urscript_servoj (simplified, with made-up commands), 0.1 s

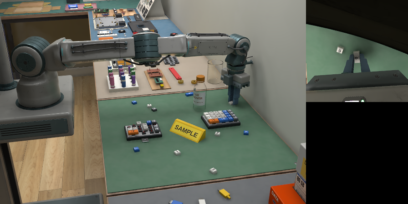R joints -164 -84 -114 35 -67 82 -5, 779 -18 14, 0 -1 -100, 35 -94 1, 16. Torso joints 479. Base. Camera 249 -1245 652, 15 88 -44, 98 -18 -2
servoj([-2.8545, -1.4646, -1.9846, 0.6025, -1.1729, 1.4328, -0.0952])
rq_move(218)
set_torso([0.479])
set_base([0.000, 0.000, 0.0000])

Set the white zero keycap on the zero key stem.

servoj([-2.8488, -1.4482, -1.9800, 0.6124, -1.1694, 1.4454, -0.0921])
rq_move(230)
set_base([0.000, 0.000, -0.0001])
